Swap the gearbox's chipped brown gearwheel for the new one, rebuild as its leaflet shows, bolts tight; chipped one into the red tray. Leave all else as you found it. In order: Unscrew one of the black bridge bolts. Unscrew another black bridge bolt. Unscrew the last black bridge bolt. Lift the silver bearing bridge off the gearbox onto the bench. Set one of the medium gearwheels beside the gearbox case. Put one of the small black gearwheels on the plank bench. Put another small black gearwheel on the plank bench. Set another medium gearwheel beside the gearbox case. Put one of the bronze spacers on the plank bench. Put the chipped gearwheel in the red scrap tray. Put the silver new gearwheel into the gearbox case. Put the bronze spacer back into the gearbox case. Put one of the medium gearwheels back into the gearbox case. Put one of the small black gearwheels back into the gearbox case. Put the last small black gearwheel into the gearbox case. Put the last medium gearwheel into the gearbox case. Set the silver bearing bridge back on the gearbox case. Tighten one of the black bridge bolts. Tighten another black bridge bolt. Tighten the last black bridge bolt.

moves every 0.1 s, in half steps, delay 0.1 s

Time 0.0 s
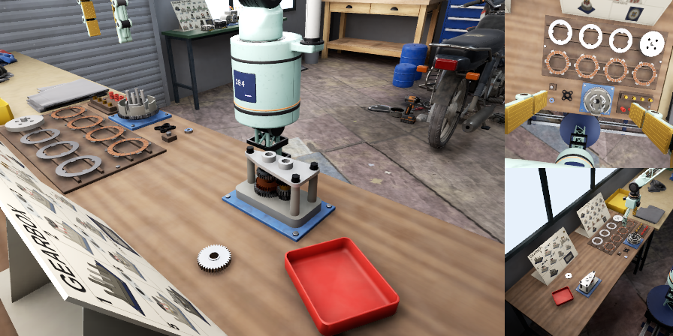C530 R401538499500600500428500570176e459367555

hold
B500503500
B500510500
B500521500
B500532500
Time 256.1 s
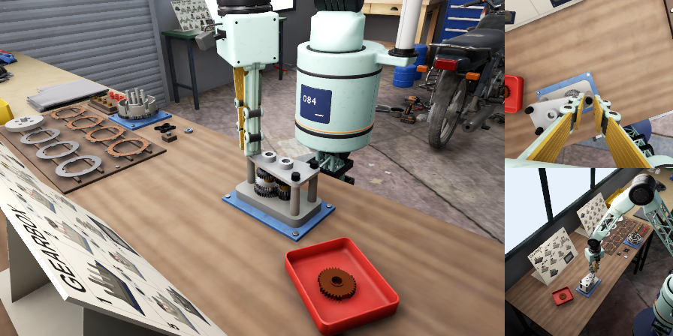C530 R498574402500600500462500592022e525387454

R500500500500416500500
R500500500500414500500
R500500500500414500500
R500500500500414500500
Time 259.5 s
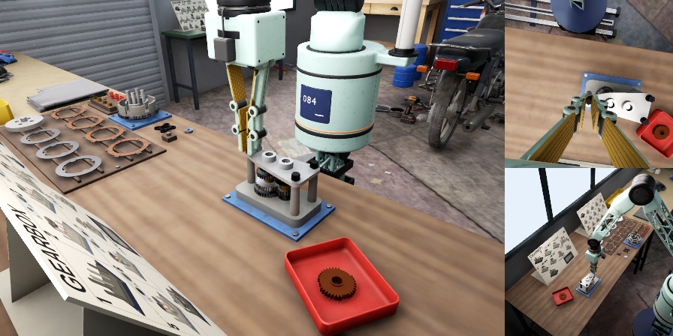C530 R498574402500600500572500431012e525387454

R500500500500584500500
R500500500500584500500
R500500500500584500500
R500500500500582500500
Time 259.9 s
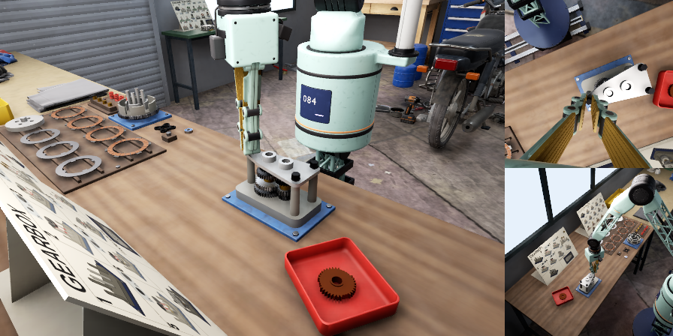C530 R498574402500600500521500402012e525387454

R500500500500582500500
R500500500500584500500
R500500500500584500500
R500500502500584500500
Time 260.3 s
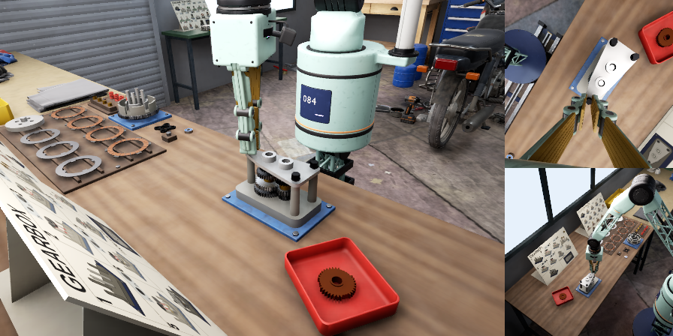C530 R498574402500600500462500408012e525387454

R500500502500584500500
R500500502500584500500
R500500502500582500500
R500500502500582500500
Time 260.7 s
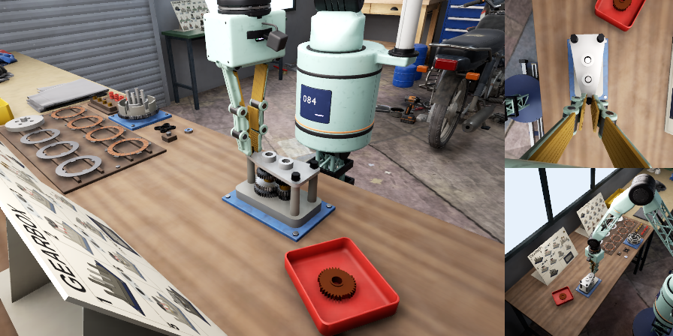C530 R498574402500600500416500446012e525387454

R500500502500584500500
R500500502500584500500
R500500502500584500500
R500500502500584498500
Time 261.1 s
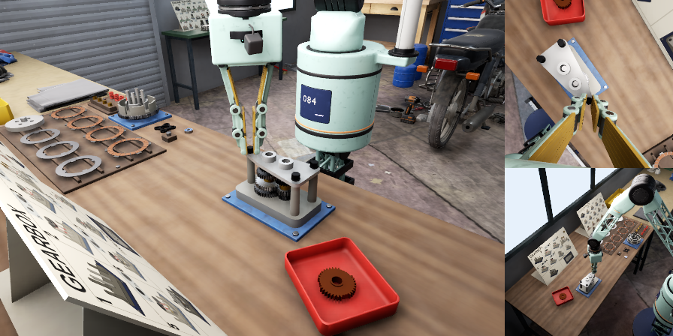C530 R498574402500600500400500503012e525387454

R500500502500584498500
R500500502500584500500
R500500502502582500500
R500500502502582500500
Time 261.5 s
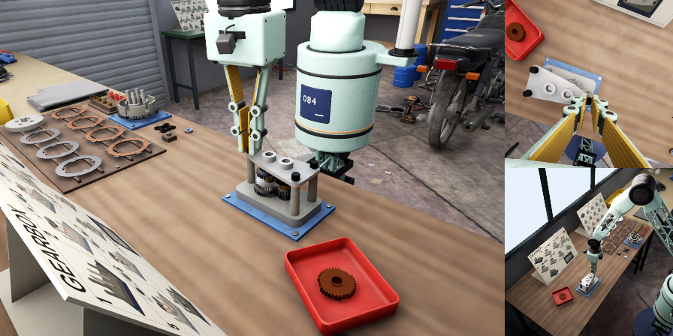C530 R498574402499600499420500560012e525387454

R500500502500584498500
R500500502500584500500
R500500502500584500500
R500500500502584500500
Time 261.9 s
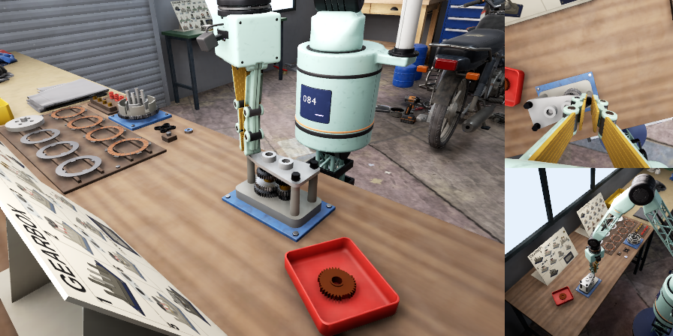C530 R498574402500600500468500595012e525387454

R500500500500584500500
R500500500500582500500
R500500502500582500500
R500500500500578498500
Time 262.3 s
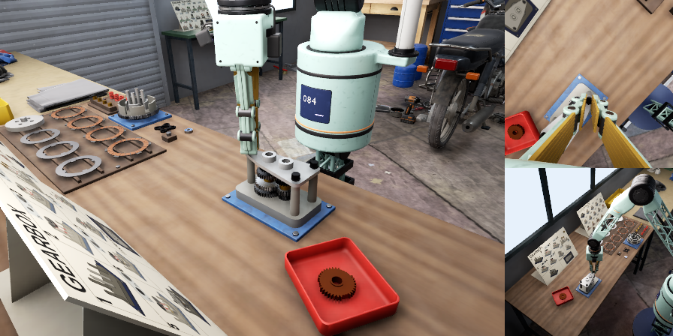C530 R498574402500600500527500596012e525387454

R500500500500552498500
hold
hold
R500500502500500502500
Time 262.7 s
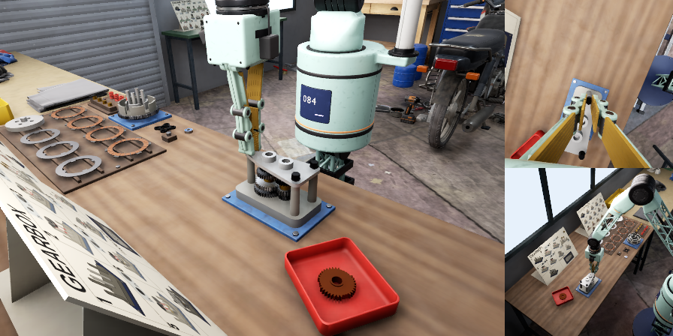C530 R498574402501600500554500584012e524387454

hold
hold
R500500500500534500500
R500500500500568500500
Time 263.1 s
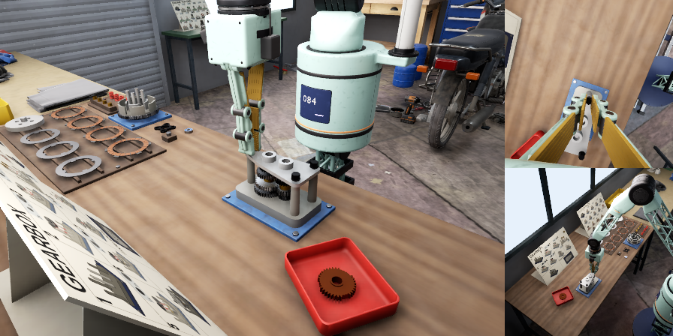C530 R498574402500600500556500583012e524387454

R500500500500584500500
R500500500500584500500
R500500500500570500500
R500500500500538500500
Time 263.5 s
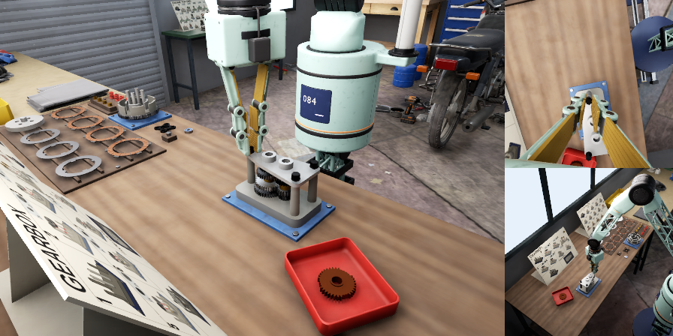C530 R498574402500600500592500539013e525387454

R500500500500512500500
hold
hold
R500500500500500500511
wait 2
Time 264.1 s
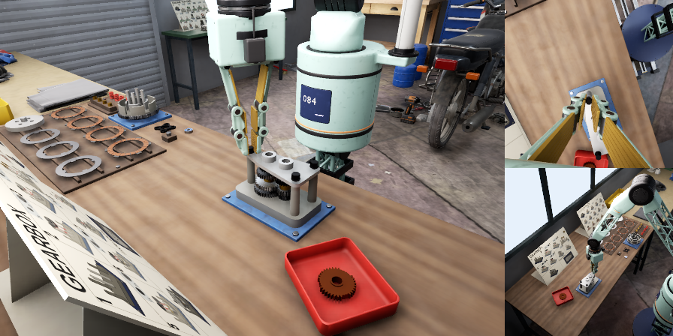C530 R498574402500600500595500530013e525387454

hold
R500492500500486500500
R500476500500454500500
R502464500500428500500
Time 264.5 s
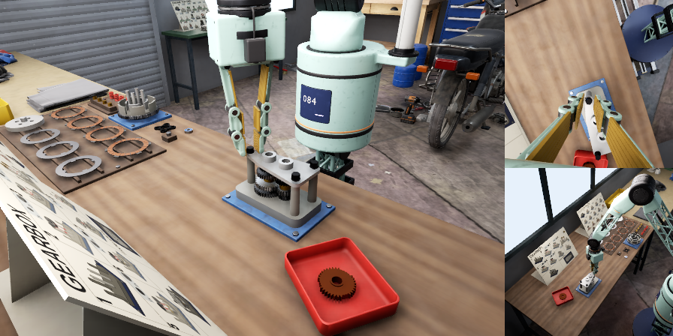C530 R498574402500600500594500533025e525387455

R502468500500416500500
R504480497500412500500
R505486495502412500500
R509486494502412500500
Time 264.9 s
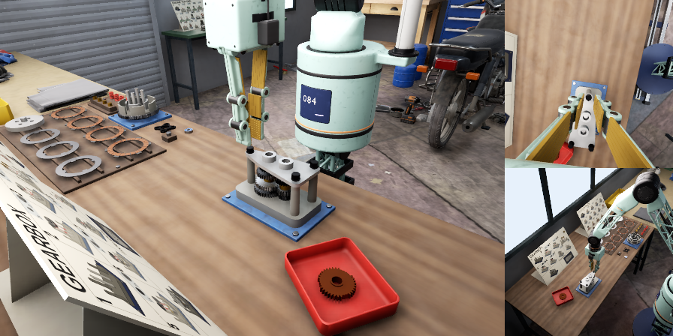C530 R498568402500600499562501578025e527384458

R513488492500412500500
R516490489500412498500
R518490487500412500500
R522490484500412500500
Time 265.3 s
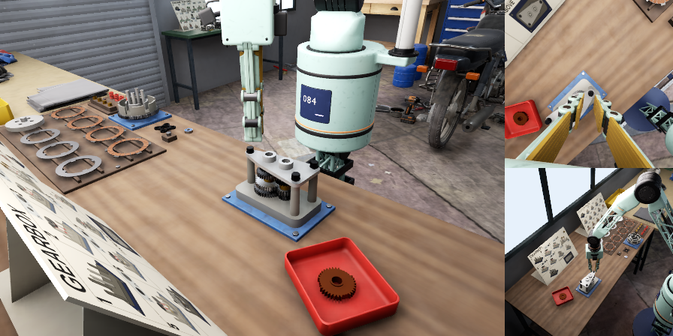C530 R501566400500600500503500600025e529382459

R526490486500410500500
R528494483500410500500
R528496483500410498500
R526496484500410498500
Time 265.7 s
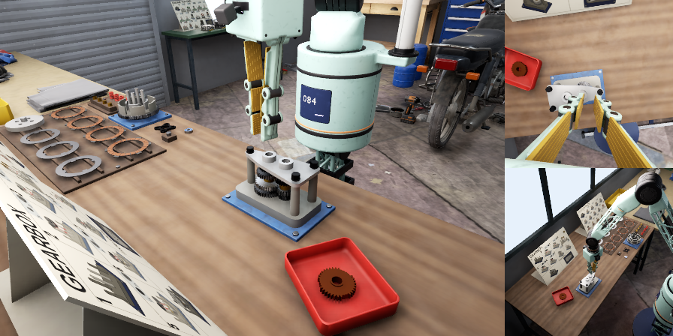C530 R506564397499600500442500582025e533382458

R528496483500408500500
R530498483500408500500
R527500481500410500500
R525502482500410498500
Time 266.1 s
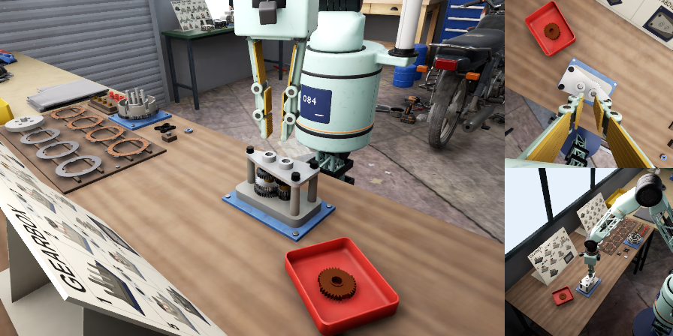C530 R512563394499600500404499529025e537382457

R528502483500408498500
R528502483500408498500
R528504483500410500500
R528504483500410500500
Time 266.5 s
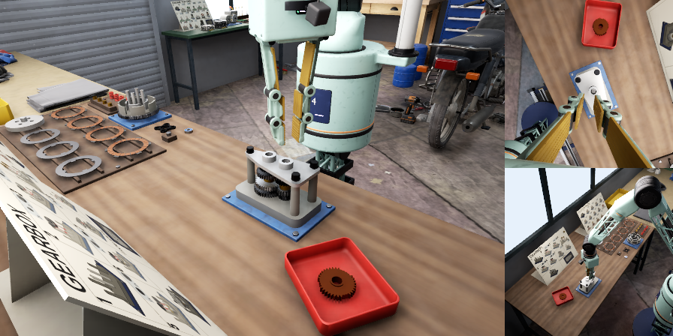C530 R517563390500600500407500464025e540383455

R528506483500408498500
R526508484500408498500
R524510484498410498500
R522512486498412498500
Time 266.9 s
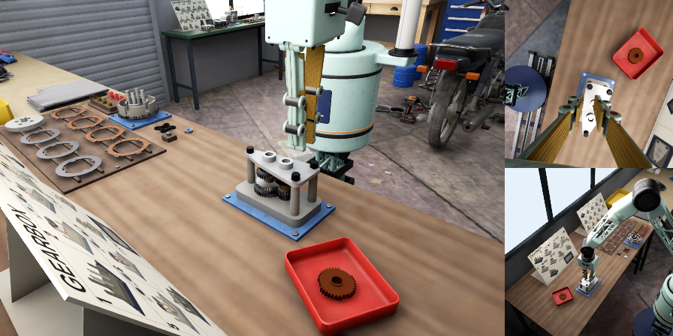C530 R523564386500600501448500414025e543384452

R516512489500414498500
R515512491500414500500
R511512492498414500500
R509512494498412498500
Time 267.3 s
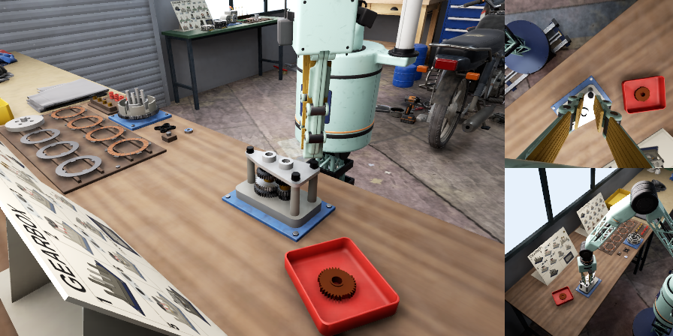C530 R527567384500600501509501400025e544386449

R504516497500412498500
R502520500500414500500
R502524500498416500500
R500524500498432500475
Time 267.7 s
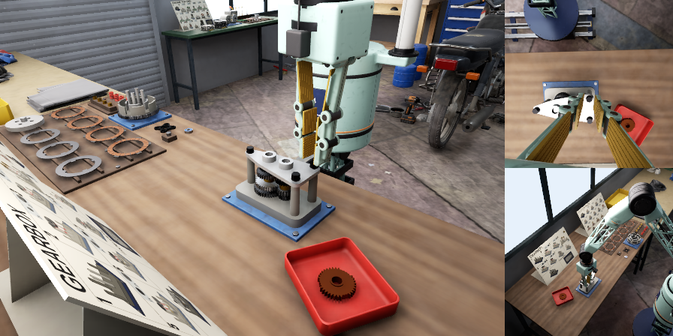C530 R528570383500600500566500425025e545388446

R500514500500464500500
hold
R500498500500500500500
hold
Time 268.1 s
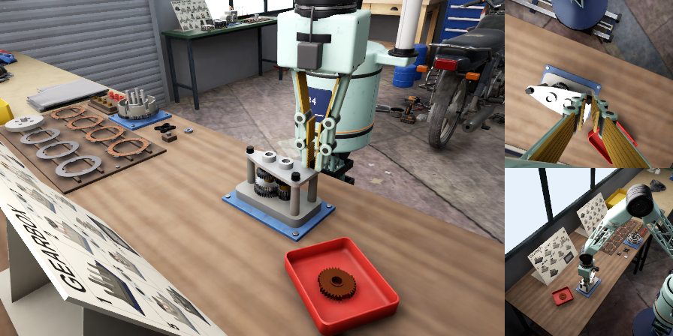C530 R528573383500600500586500449012e544389444

hold
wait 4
R500496500
hold
hold
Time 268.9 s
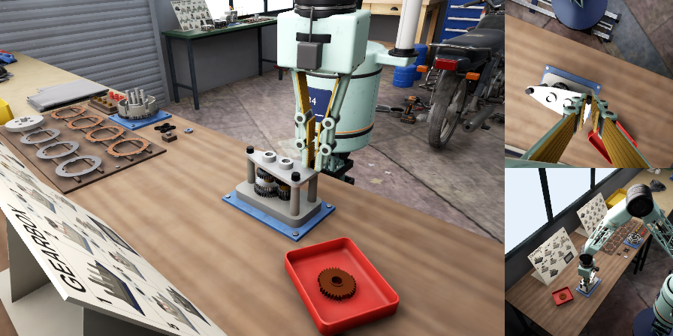C530 R528573383500600500586500449012e544389444

hold
hold
R500500502500534500500
R500502500500568500500
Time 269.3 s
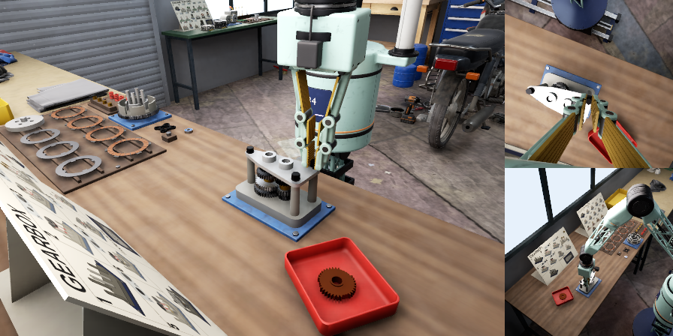C530 R528573383500600500585500447012e544389445

R500502500500586500500
R500502500500586500500
R500502500500586500500
R500500500500584500500
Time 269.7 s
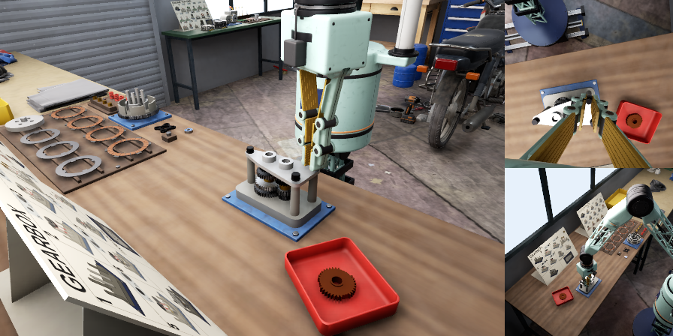C530 R528573383500600500540500408012e544389445

R500500500500584498500
R500500500500586500500
R500500500500586500500
R500500500500586500500
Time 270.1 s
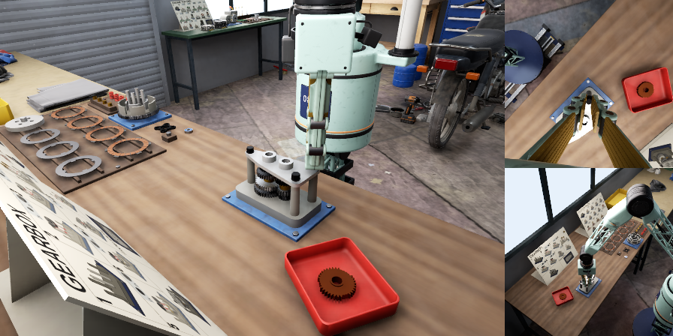C530 R528573383500600500479500402012e544389444

R500500500500584498500
R500500500500586500500
R500500500500586500500
R500500500500586500500
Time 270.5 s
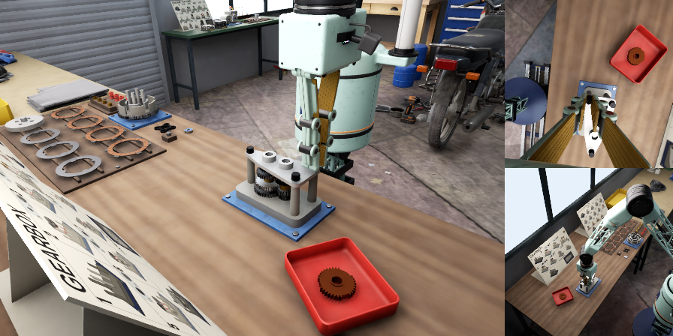C530 R528573383500600500426500432012e544389444

R500500500500586498500
R500500500500586500500
R500500500500584500500
R500500500500584500500
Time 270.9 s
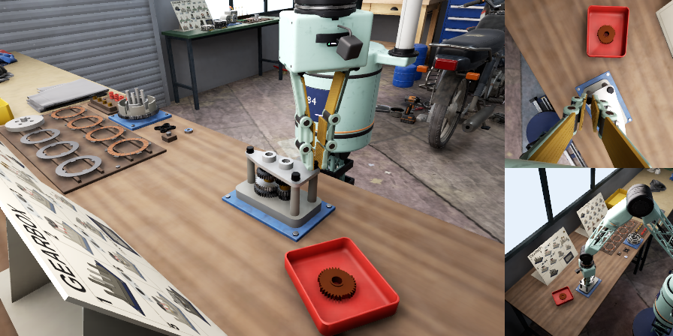C530 R528573383500600500401500488012e544389444

R500500500500586498500
R500500500500586500500
R500500500500586500500
R500500500500586500500
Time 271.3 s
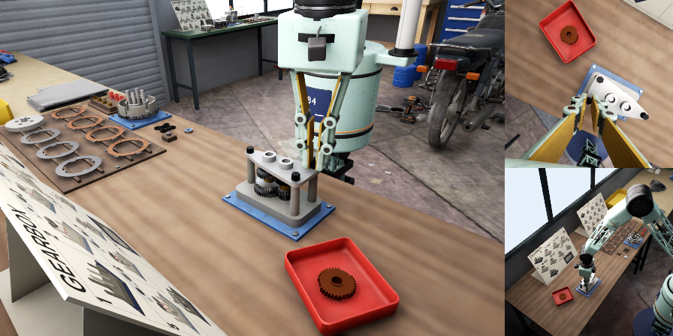C530 R528574383500600500412500548012e544389444

R500500500500586498500
R500500500500586500500
R500500500500584500500
R500500500500584500500
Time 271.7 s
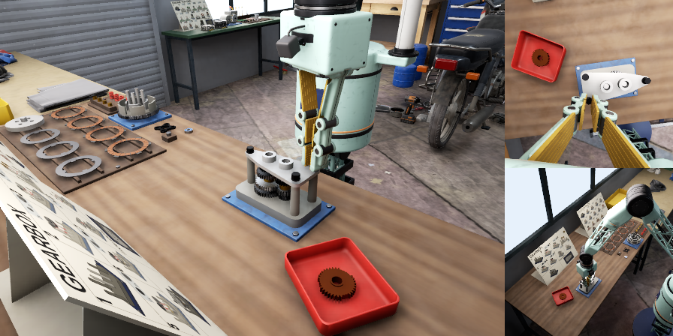C530 R528574383500600500456500590012e544389444

R500500500500586498500
R500500500500586500500
R500500500500586500500
R500500500500586500500
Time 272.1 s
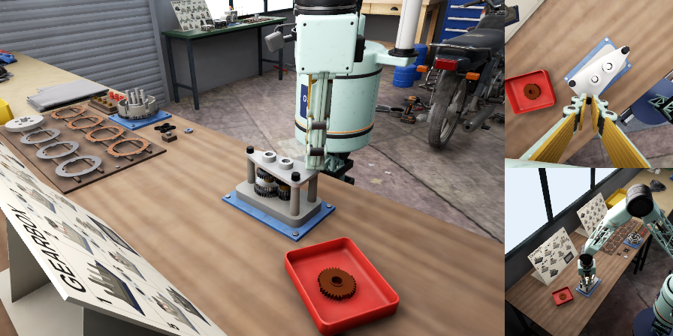C530 R528574383500600500516500599012e544389444

R500500500500586500500
R500500500500586500500
R500500500500586500500
R500500500500576500510
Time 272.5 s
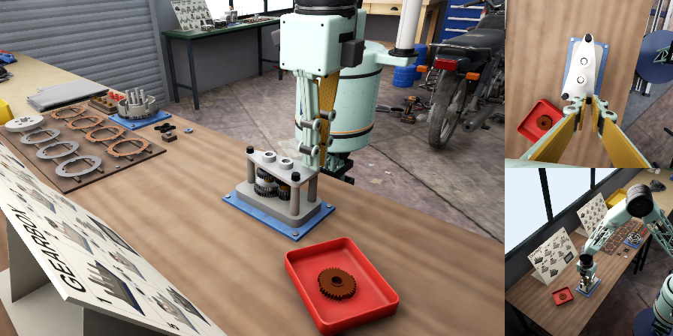C530 R528574383500600500571500571012e544389444

R500500500500544500500
hold
hold
R500500500500488500500
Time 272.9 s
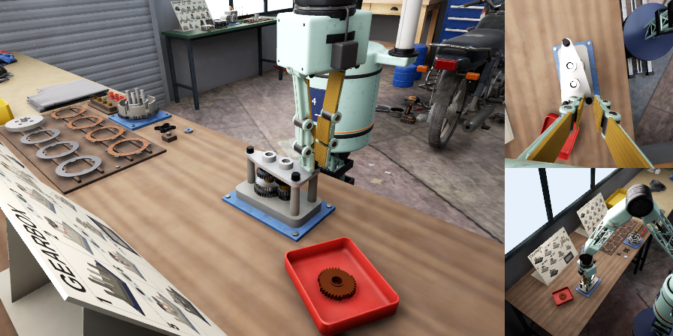C530 R528574383500600500587500549022e544389444

R500498500500458500500
R500500500500430500500
R500500500500416500500
R500500500500414500500
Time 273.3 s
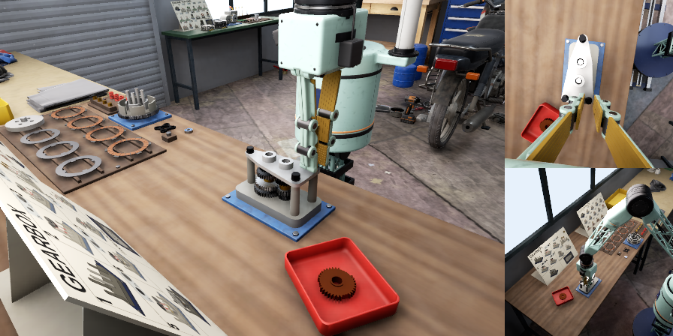C530 R528573383500600500566500575022e544389444

R500498500500414500500
R500500500500414500500
R500500500500414500500
R500500500500414500500
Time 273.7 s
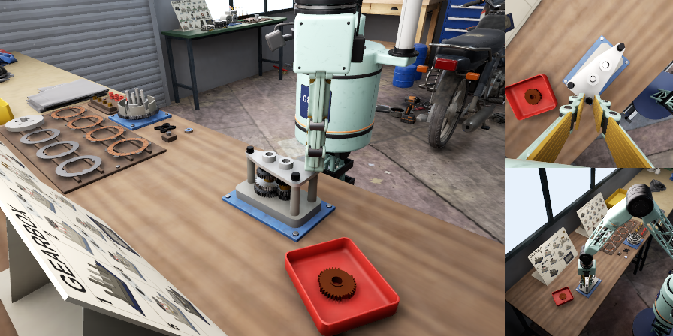C530 R528573383500600500510500600022e544389444

R500500502500414500500
R500500500500414500500
R500500500500414500500
R500498500500414500500
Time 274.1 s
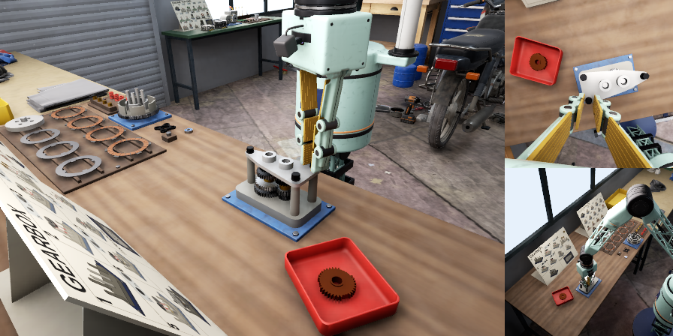C530 R528573383500600500450500586022e544389444

R500500500500416500500
R500500500500416500500
R500500500500414500500
R500500500500414500500
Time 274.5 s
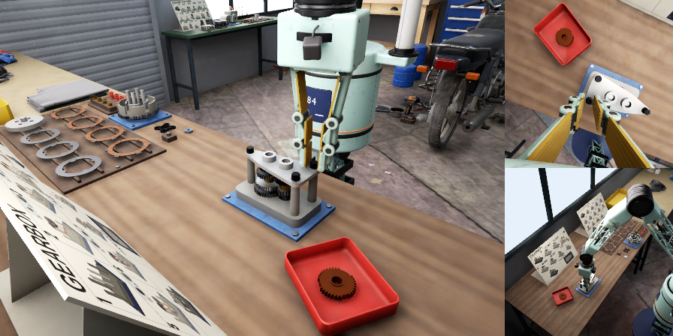C530 R528573383500600500409500542022e544389445

R500500500500414500500
R500500500500414500500
R500500500500416500500
R500500500500416500500
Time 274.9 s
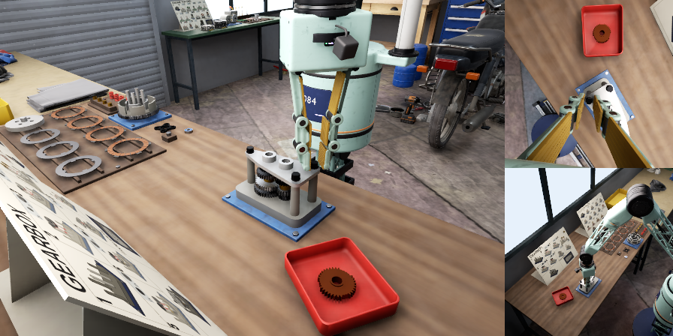C530 R528573383500600500402500481022e544389445

R500500500500414500500
R500500500500414500500
R500500500500414500500
R500500500500416500500
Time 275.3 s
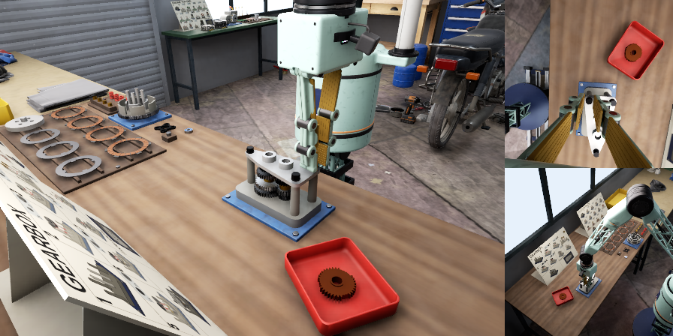C530 R528573383500600500431500427022e544389445

R500500500500416500500
R500500500500414500500
R500500500500414500500
R500500500500414500500
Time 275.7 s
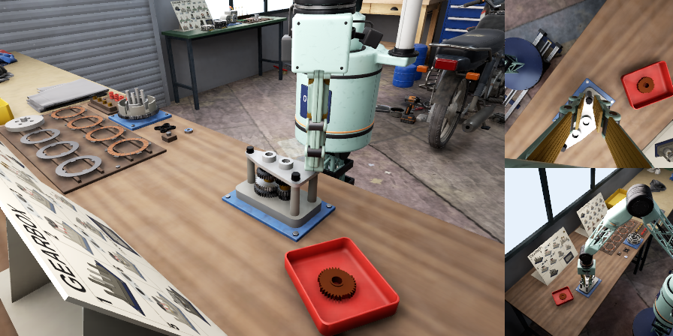C530 R528573383500600500486500401022e544389444

R500498500498414500500
R500498500498414500500
R498500500500416500500
R500500500500416500500
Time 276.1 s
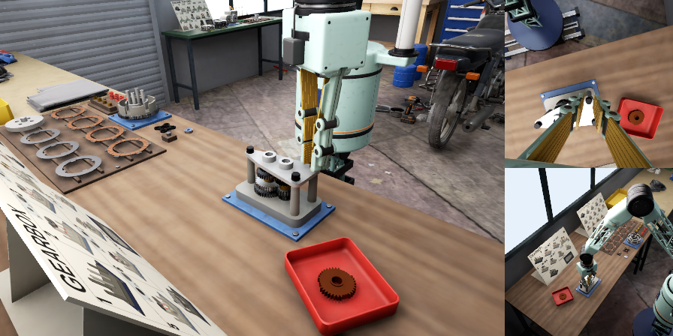C530 R528573383500600500547500411022e544389445

R500500500500414500500
R500498502500430500500
R500500500500462500500
hold
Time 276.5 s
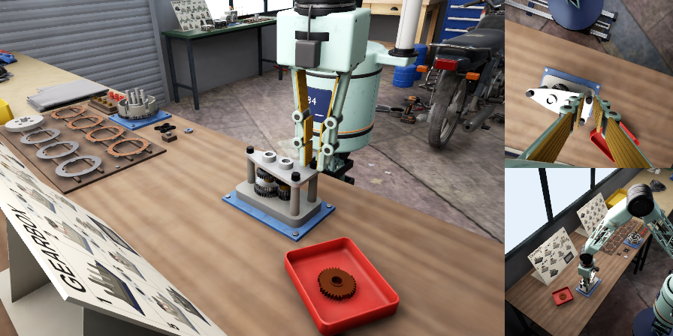C530 R528573383500600500585500448022e544389445

R500500500
R500500500500502500478
R500500500
R500500500
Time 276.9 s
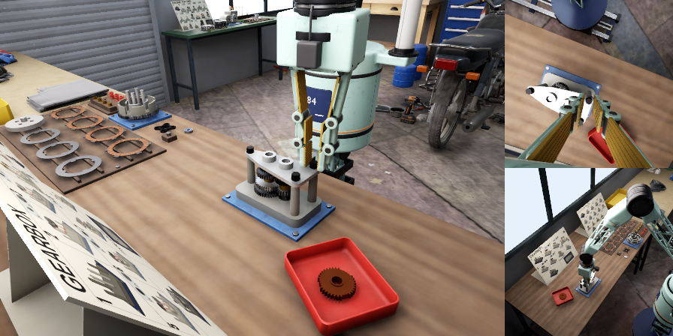C530 R528573383500600500586500449022e544389445

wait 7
R500502500
R500504500
hold
hold
R500504500500534500500
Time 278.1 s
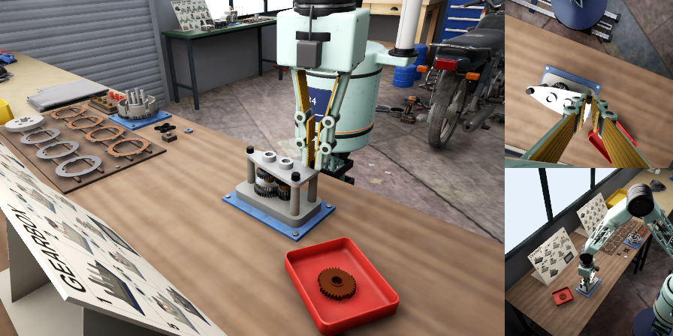C530 R528573383500600500586500449012e544389445

R500504500500568500500
R500504500500586500500
R500504500500586500500
R500504500500586500500
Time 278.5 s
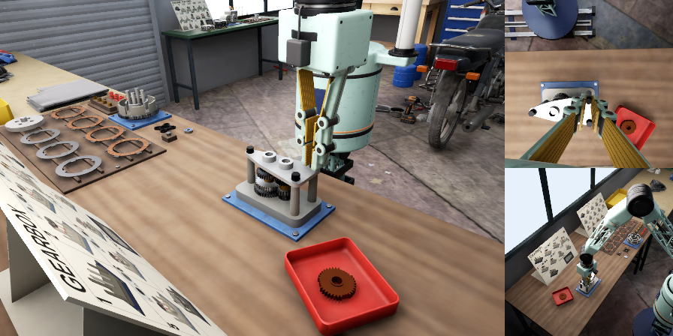C530 R528573383500600500554500416012e544389445

R500504500500586500500
R500504500500588500500
R500504500500588500500
R500504500500588500500
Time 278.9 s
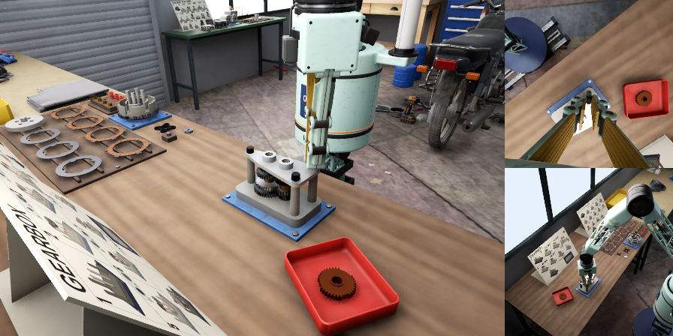C530 R528573383500600500495500400012e544389445

R498504500500586500500
R498504500500586500500
R500504500500586498500
R500504500500586500500
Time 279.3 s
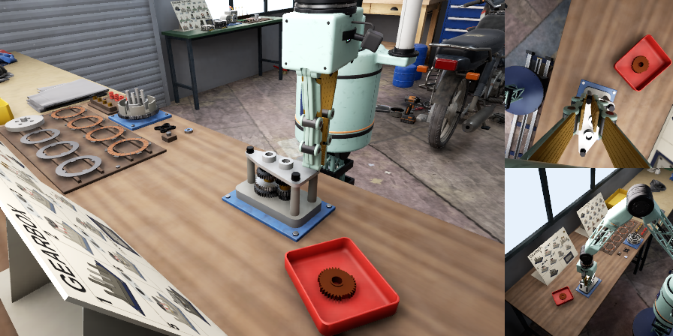C530 R528573383500600500438500422012e544389445

R500504500500586500500
R500504500500588500500
R498504500500588498500
R500504500500588498500
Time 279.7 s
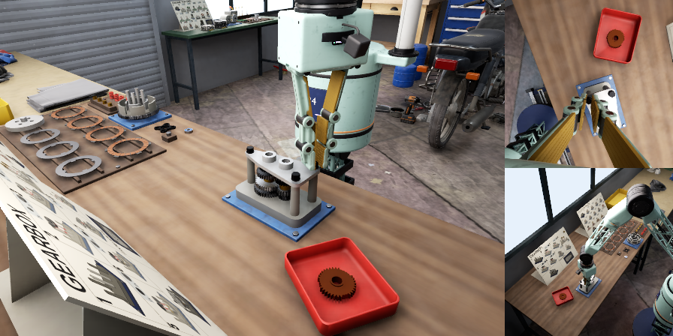C530 R528573383500600500404500472012e544389445

R500504502500586500500
R500504502500586500500
R500504502502586500500
R500504500502588498500
